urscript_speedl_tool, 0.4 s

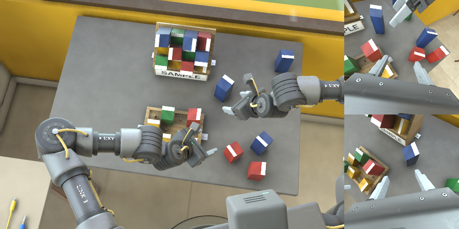R 203 1230 529, -37 84 41, 75 0 66, 70. L 101 1234 394, 57 71 42, 60 0 -80, 70. Base. Camera 1366, 0 93 37, 100 0 0

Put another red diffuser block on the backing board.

speedl(in_tool([-0.063, 0.228, -0.028, -0.34, 0.00, 0.53]), a=5) # right
rq_move(92) # right
speedl(in_tool([0.086, 0.119, 0.125, -0.09, -0.01, 0.09]), a=5) # left
rq_move(92) # left
set_base([0.000, 0.000, 0.000])
